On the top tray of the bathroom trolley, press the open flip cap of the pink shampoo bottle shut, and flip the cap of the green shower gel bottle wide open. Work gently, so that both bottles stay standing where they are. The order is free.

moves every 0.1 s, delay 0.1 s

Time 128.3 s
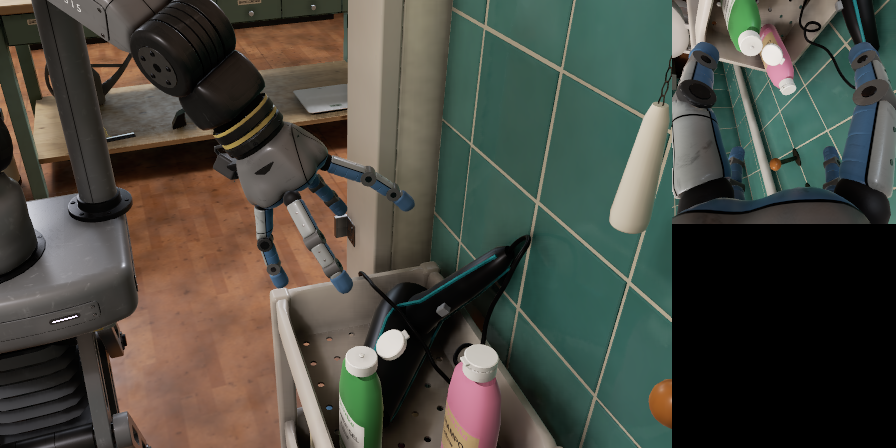C533 R500593385557582493582443507126t500427623i573500623m500573623r427500623e409526418

hold
hold
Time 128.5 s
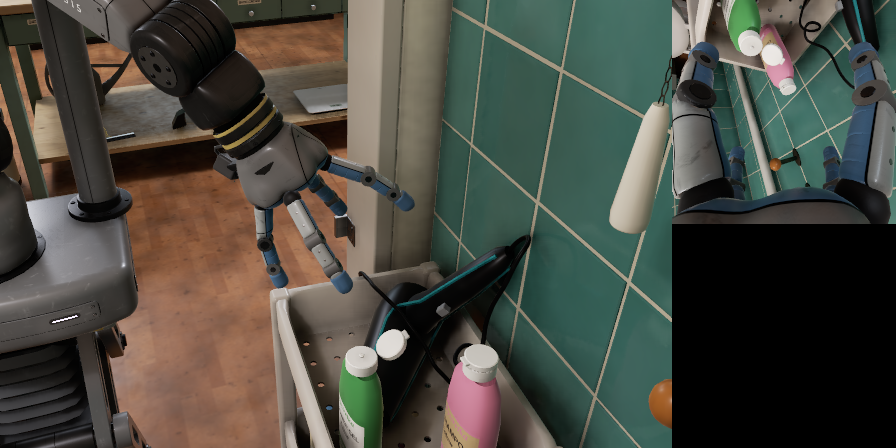C533 R500593385557582493582443507126t500427623i573500623m500573623r427500623e409526418

hold
hold
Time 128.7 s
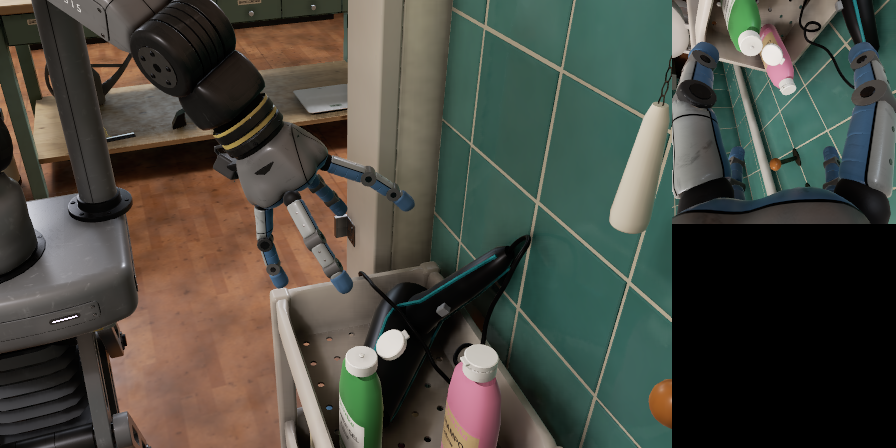C533 R500593385557582493582443507126t500427623i573500623m500573623r427500623e409526418

hold
hold
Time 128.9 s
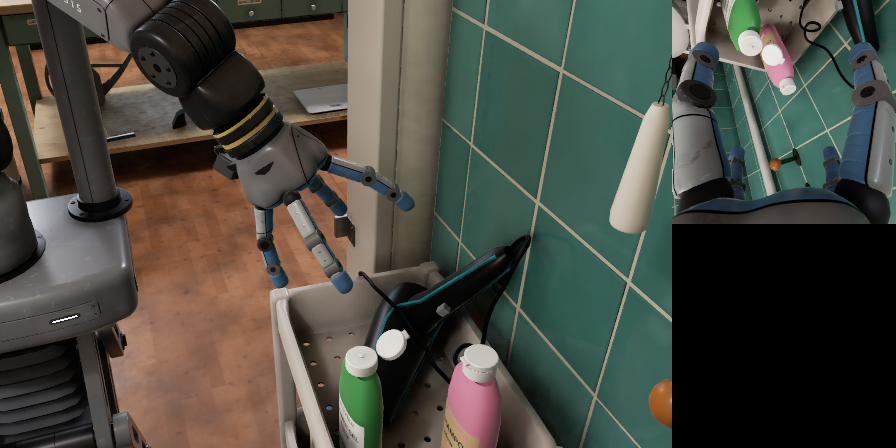C533 R500593385557582493582443507126t500427623i573500623m500573623r427500623e409526418

done
